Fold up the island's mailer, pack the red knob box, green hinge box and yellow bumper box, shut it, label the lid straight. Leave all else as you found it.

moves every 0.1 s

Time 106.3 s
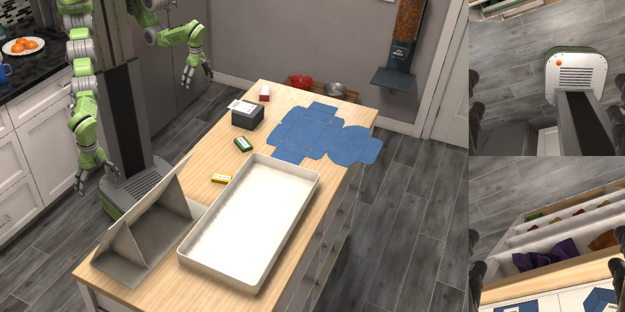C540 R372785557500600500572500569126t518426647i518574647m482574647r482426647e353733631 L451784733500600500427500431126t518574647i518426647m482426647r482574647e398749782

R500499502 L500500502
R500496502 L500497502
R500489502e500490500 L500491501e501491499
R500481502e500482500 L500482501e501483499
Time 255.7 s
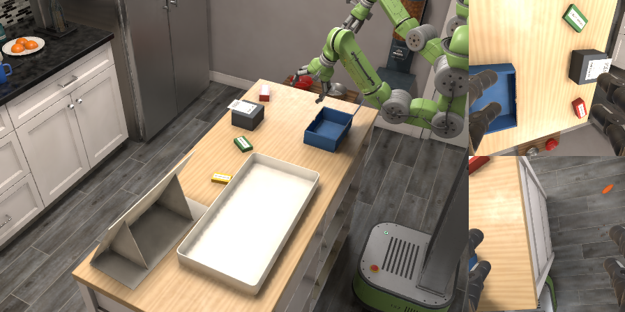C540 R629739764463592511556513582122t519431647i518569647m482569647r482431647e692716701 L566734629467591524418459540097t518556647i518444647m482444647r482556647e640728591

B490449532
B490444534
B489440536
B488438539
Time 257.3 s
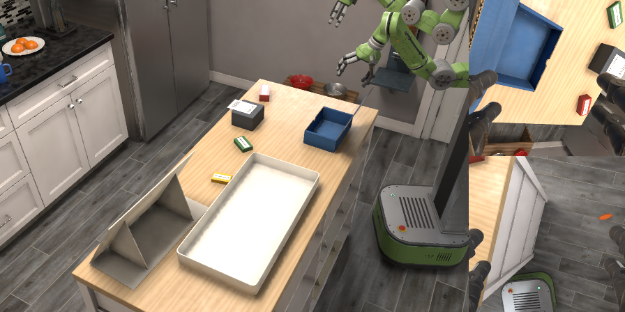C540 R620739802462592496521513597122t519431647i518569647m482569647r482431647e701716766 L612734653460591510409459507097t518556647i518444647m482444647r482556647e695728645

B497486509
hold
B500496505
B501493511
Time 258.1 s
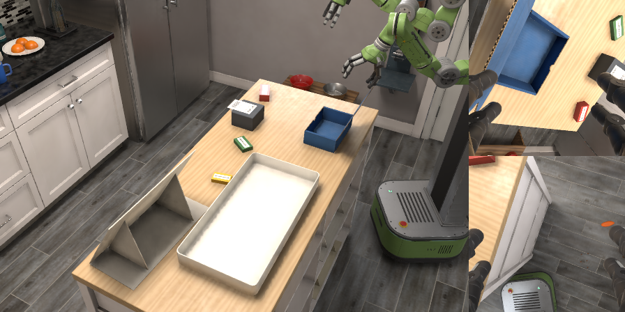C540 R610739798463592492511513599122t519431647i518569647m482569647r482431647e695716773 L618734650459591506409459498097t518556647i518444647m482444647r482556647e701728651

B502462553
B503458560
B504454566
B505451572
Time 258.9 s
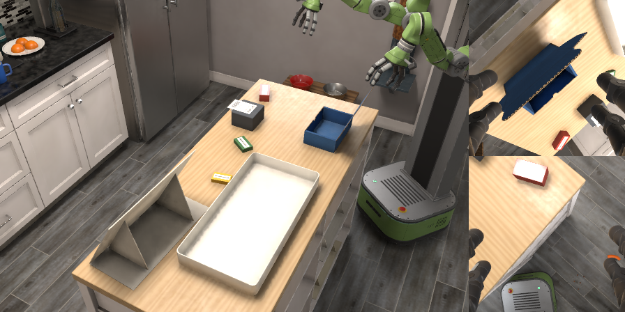C540 R575739774469592478472513595122t519431647i518569647m482569647r482431647e663716782 L640734639460591490417459462097t518556647i518444647m482444647r482556647e716728672

B506440587
B506440587
B506441585
B506442584
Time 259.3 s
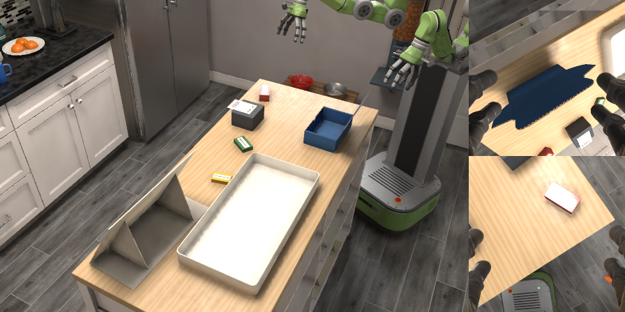C540 R559739751475592471449513585122t519431647i518569647m482569647r482431647e642716781 L655734637464591480429459443097t518556647i518444647m482444647r482556647e721728688

B505444580
B505447576
B505450572
B504454567
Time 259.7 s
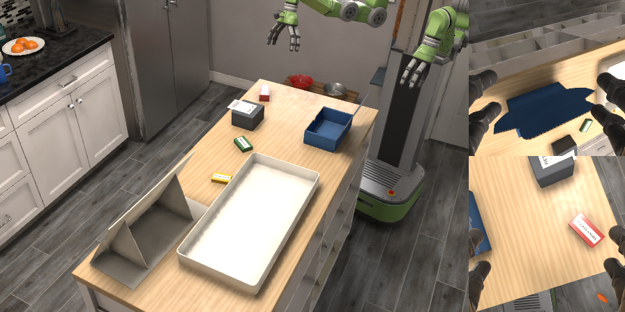C540 R549739728482592466431513572122t519431647i518569647m482569647r482431647e624716776 L668734639469591472443459428097t518556647i518444647m482444647r482556647e721728702

B503458560
B502463553
B504466549
B506471544
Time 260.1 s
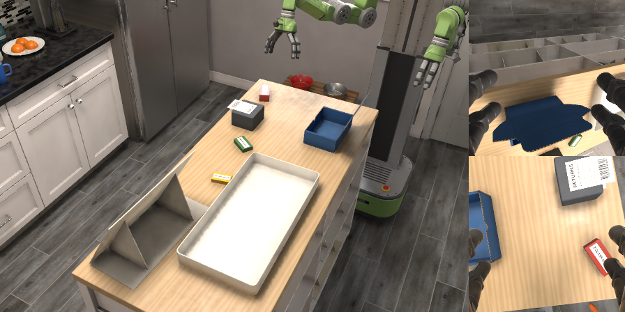C540 R548739708487593465421512560122t519431647i518569647m482569647r482431647e613716772 L680735638474591469456460420097t518556647i518444647m482444647r482556647e720728715

B504480530
B500487517
B498492510
hold
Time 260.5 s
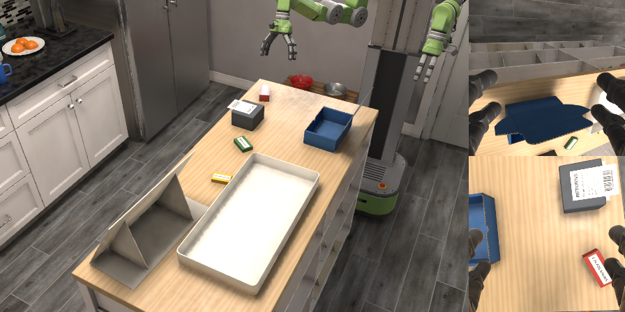C540 R544739707490592463418514555122t519431647i518569647m482569647r482431647e608716769 L679733645476591466460459418097t518556647i518444647m482444647r482556647e719728718

hold
hold
hold
hold
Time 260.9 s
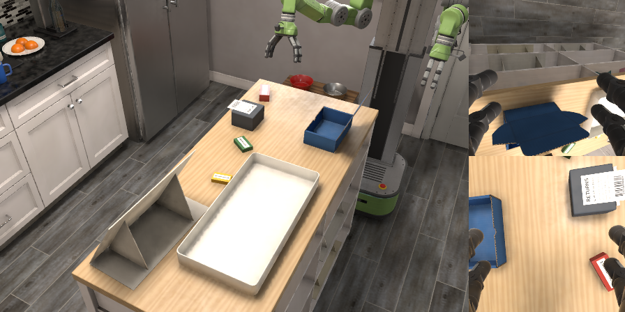C540 R547739701490593464417512554122t519431647i518569647m482569647r482431647e607716768 L683734640476591467461459417097t518556647i518444647m482444647r482556647e719728718

hold
hold
hold
hold
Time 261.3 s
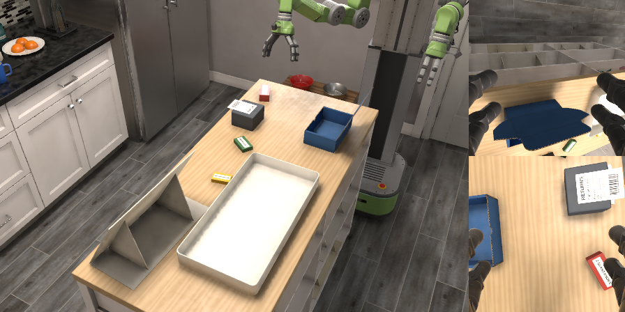C540 R545739704490592463417513555122t519431647i518569647m482569647r482431647e607716769 L681733643476591466461459418097t518556647i518444647m482444647r482556647e719728719

hold
R493516517 L498500502 B500500500
R487531534
R485538544
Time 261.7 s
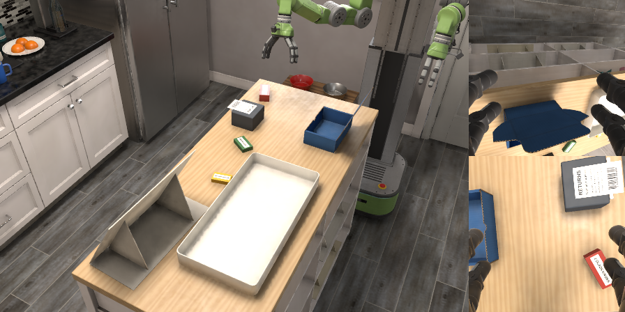C540 R544745709490593463417513555122t519431647i518569647m482569647r482431647e608720772 L682734642476591467461460417097t518556647i518444647m482444647r482556647e719727719

R486537544
R487536541
R488537538501501500500 L501501501
R489535533502506498500
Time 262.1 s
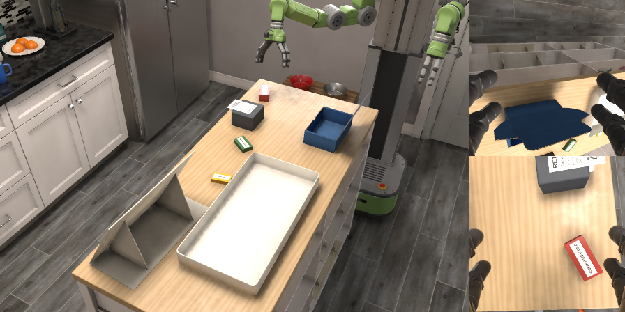C540 R538759726490592463417513555122t519431647i518569647m482569647r482431647e611727780 L682733643476591466461459418097t518556647i518444647m482444647r482556647e719727719

R489532528504512495500
R492528521506521491500
R494526515508528489500
R495523511509531489500
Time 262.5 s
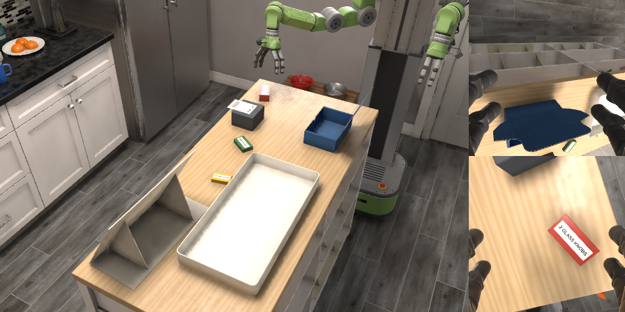C540 R535771735492596473437516576122t519431647i518569647m482569647r482431647e609730781 L681734642476591467461459418097t518556647i518444647m482444647r482556647e719728719

R496523510510532490500
R496523511510532491500
R496523511510533492500
R496522511511533494500
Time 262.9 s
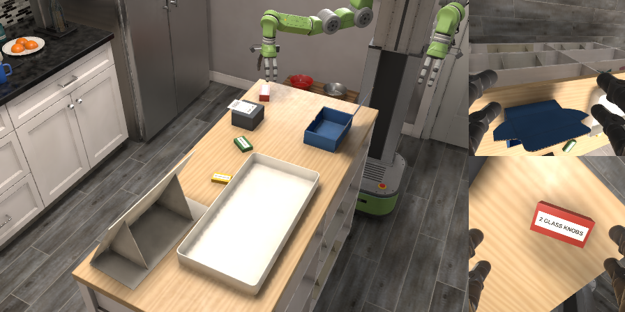C540 R534781740497599489481510598122t519431647i518569647m482569647r482431647e605731778 L682734642476591466461459418097t518556647i518444647m482444647r482556647e719728719

R496522510511531496500
R497514507507519498500
R499506503
R500501502500501500500
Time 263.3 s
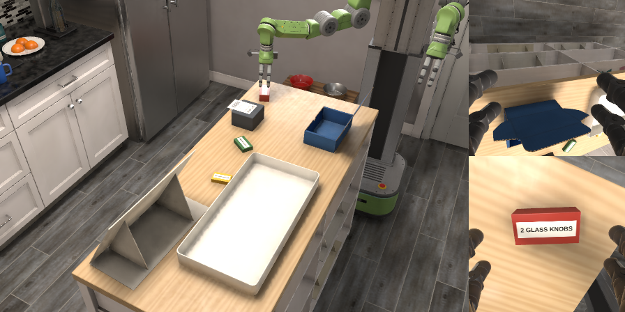C540 R532787742500600501510499599122t519431647i518569647m482569647r482431647e602732775 L681734642476591466461459418097t518556647i518444647m482444647r482556647e719728719

hold
R500503502
R500519501
R500536501
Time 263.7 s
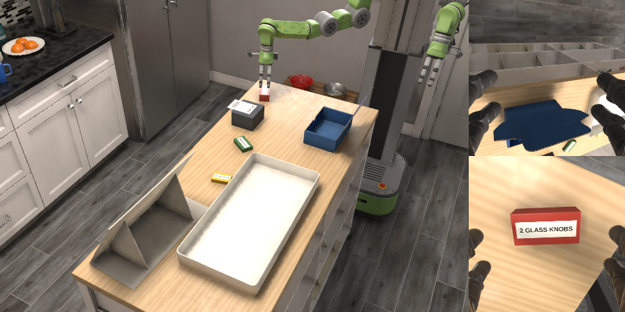C540 R533789742499600501511500599122t519431647i518569647m482569647r482431647e602734775 L682733643476591466461459418097t518556647i518444647m482444647r482556647e719728719

R500540502
R499533502t500504500i500498500m500498500r500503500
R500528502t500506500i500496500m500495500r500505500
R501525501
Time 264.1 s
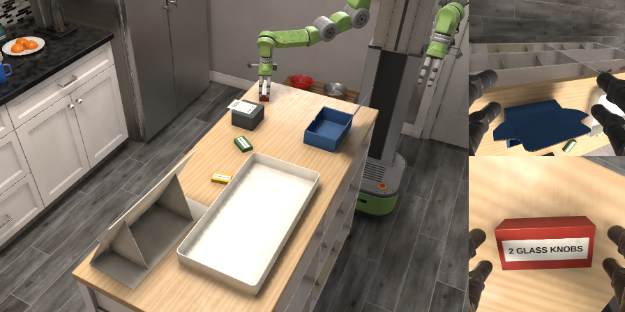C540 R533804743500600501510499599117t519434647i518567647m482567647r482433647e603740776 L681734642476591466461459418097t518556647i518444647m482444647r482556647e719728719

R501515501t500503500i500496500m500496500r500504500
Rt500502500i500497500m500496500r500504500
R499501502i500497500m500496500r500504500
Rt500502500i500497500m500496500r500504500
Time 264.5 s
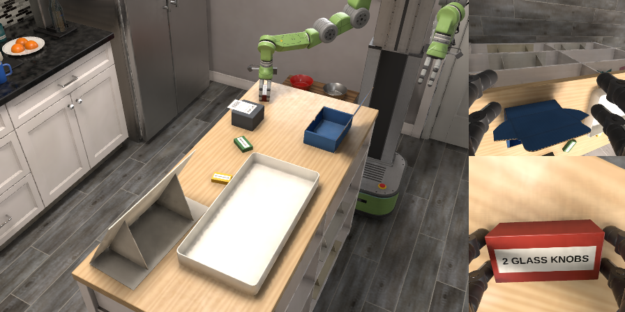C540 R533807742500600500510500599108t519438647i518562647m482561647r482439647e603741776 L682734643476591466461459418097t518556647i518444647m482444647r482556647e719728719

Rt500503500i500497500m500496500r500504500
R500501501t500503500i500497500m500496500r500504500
Rt500503500i500497500m500496500r500504500
Rt500503500i500497500m500496500r500505500
Rt500503500i500497500m500501500r500499500
Rt500501500i500496500r500499500
Rt500498500
Rt500502500m500495500r500505500
Rt500509501i500489501m500486501r500514501
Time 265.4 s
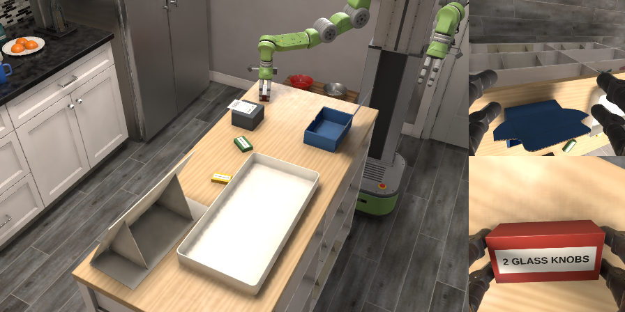C540 R533807742500600500510500599098t519442647i518556647m482556647r482443647e603741776 L682734643476591466461459418097t518556647i518444647m482444647r482556647e719728719

Rt500515501i500480501m500478501r500523501
Rt500516500i500477500m500477500r500523500
hold
R498501502t500514500r500522500
R497502502
hold
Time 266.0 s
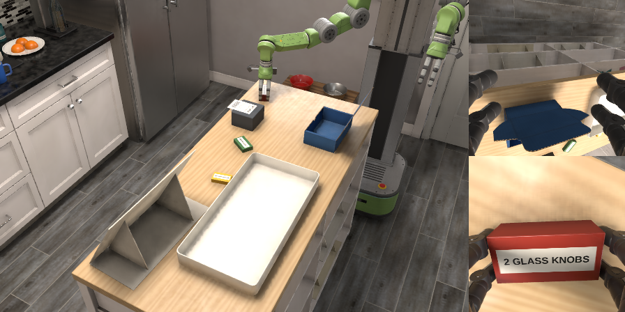C540 R532807742500600500510500599094t519445647i518554647m482555647r482445647e602741776 L682733642476591466461459418097t518556647i518444647m482444647r482556647e719728719

hold
R504481497
R509460491
R511449487
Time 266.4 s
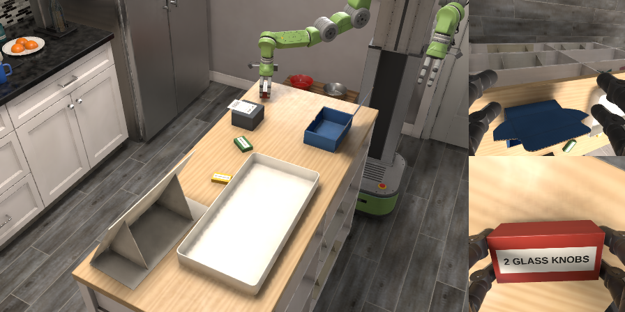C540 R534800740499600500510500599094t519445647i518554647m482555647r482445647e604739775 L681734642476591466461459418097t518556647i518444647m482444647r482556647e719728719

R514453486500501500500
R516461481500502499500
R518469475500504499500
R522479468500506499500
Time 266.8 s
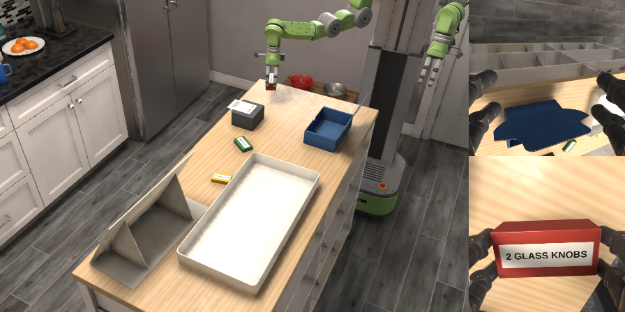C540 R541783732499600500513500599094t519445647i518554647m482555647r482445647e607733772 L682733643476591466461459418097t518556647i518444647m482444647r482556647e719728719

R526487463500508499500
R528493459500509499500
R529496458500509499500
R531498457500509499500
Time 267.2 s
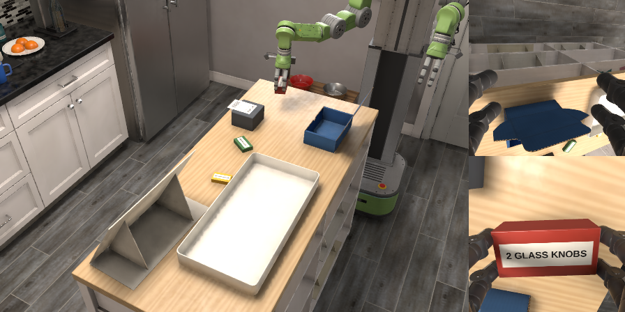C540 R552779715500600501525499597094t519445647i518554647m482555647r482445647e610732765 L681734642476591466461459418097t518556647i518444647m482444647r482556647e719728719

R530497457499509500500
R530498457499508500500
R530498458499508500500
R530497458499509500500
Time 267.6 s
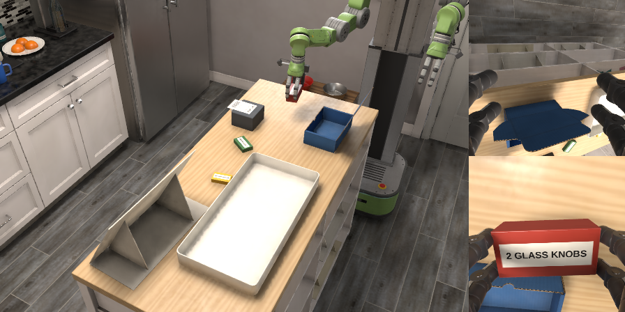C540 R565778696499600501537499593094t519445647i518554647m482555647r482445647e613732756 L682734642476591466461459418097t518556647i518444647m482444647r482556647e719728719

R529497458499509500500
R530498458499509500500
R532499460499508499500
R535500464499506499500
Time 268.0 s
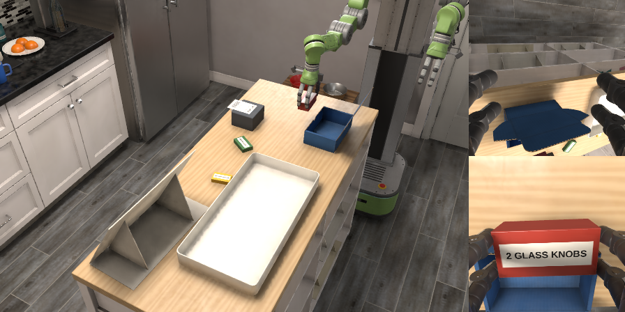C540 R578777678500600501549499587094t519445647i518554647m482555647r482445647e615730745 L682734642476591466461459418097t518556647i518444647m482444647r482556647e719728719

R538503467499504500500
R542506471
R544508474
R545509476
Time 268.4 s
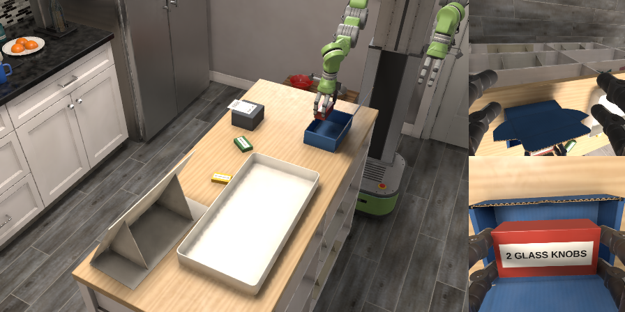C540 R595780664499600501552499585094t519445647i518554647m482555647r482445647e622730737 L682734642476591466461459418097t518556647i518444647m482444647r482556647e719727719

R542509478
R527505488
hold
hold
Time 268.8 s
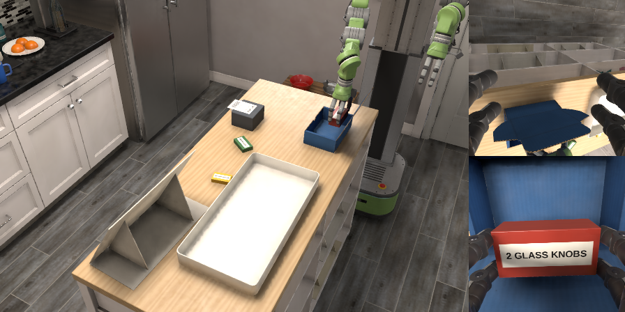C540 R607782657499600501552500585094t519445647i518554647m482555647r482445647e627731733 L682734642476591466461459418097t518556647i518444647m482444647r482556647e719727719

Re499501489
hold
R500500503
hold
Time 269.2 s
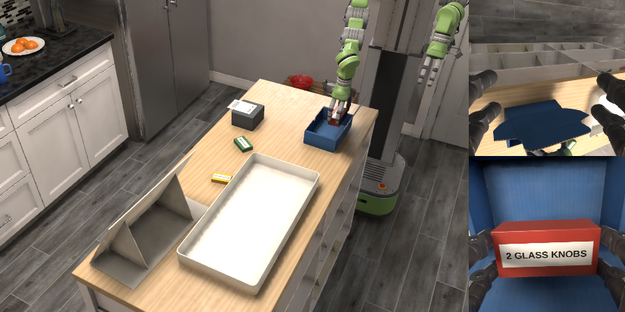C540 R606782657500600500552500585094t519445647i518554647m482555647r482445647e626731733 L681733643476591466461459418097t518556647i518444647m482444647r482556647e719727719

hold
hold
R499499504
hold
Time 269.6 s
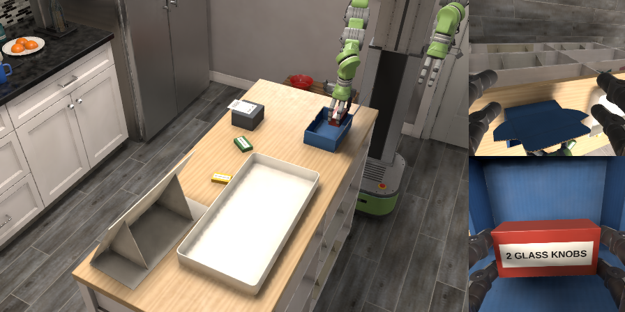C540 R607782657500600500552500585094t519445647i518554647m482555647r482445647e626731733 L682734642476591466461459418097t518556647i518444647m482444647r482556647e719727719

hold
hold
hold
R500516504
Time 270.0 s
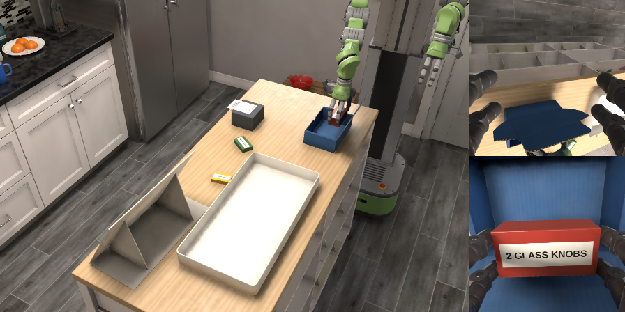C540 R606782657500600500552500585094t519445647i518554647m482555647r482445647e626731733 L682734642476591466461459418097t518556647i518444647m482444647r482556647e719727719

R500533504
R500539504
R500533503
R500527503
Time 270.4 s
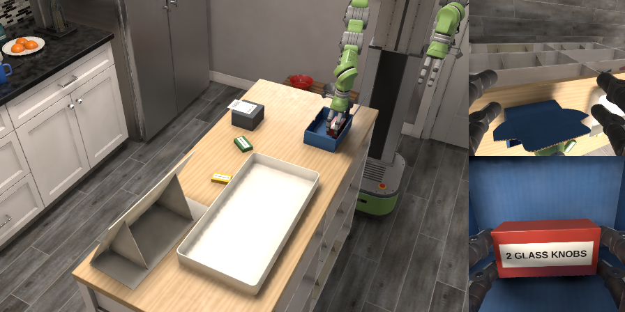C540 R606797657500600501552499585094t519445647i518554647m482555647r482445647e627737734 L682734642476591466461459418097t518556647i518444647m482444647r482556647e719727719

R500521504
R500516504
R500513504t500510501i500484501m500483501r500516501
R500507503t500503501i500495501m500494501r500506501
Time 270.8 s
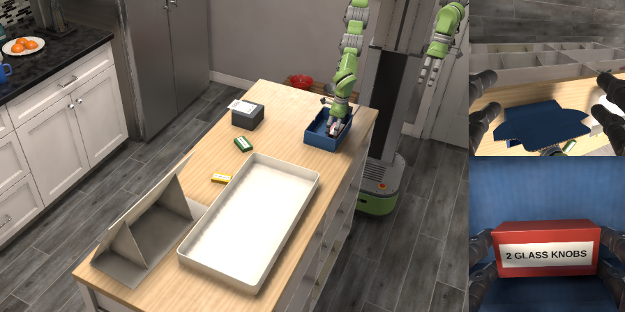C540 R607804657500600501552500585094t519444647i518554647m482555647r482445647e627739734 L682733642476591466461459418097t518556647i518444647m482444647r482556647e719727719

Rt500499500i500501500m500501500r500499500
Rt500499500i500501500m500501500r500499500
Rt500499500i500501500m500501500r500499500
Rt500498500i500502500m500502500r500498500
Rt500494500i500505500m500505500r500495500
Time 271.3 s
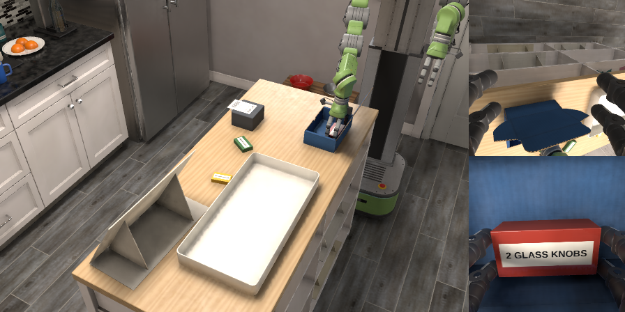C540 R607804657500600500552500585100t519442647i518557647m482558647r482442647e627740734 L682734642476591466461459418097t518556647i518444647m482444647r482556647e719727719

Rt500492500i500509500m500508500r500492500
Rt500494500i500506500m500506500r500494500
Rt500498500
hold
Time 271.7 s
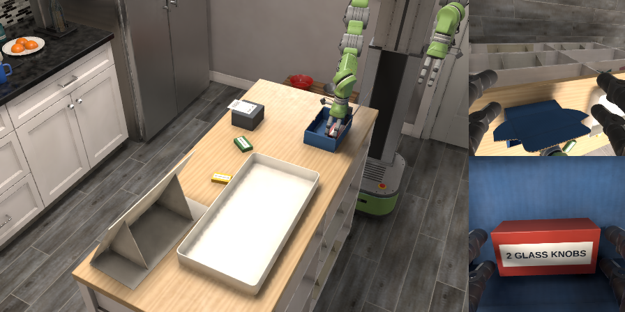C540 R607804657500600500552500585114t519435647i518564647m482564647r482435647e627740734 L682734642476591466461459418097t518556647i518444647m482444647r482556647e719727719

hold
hold
hold
R498479504
R497457505t500503500m500498500r500502500
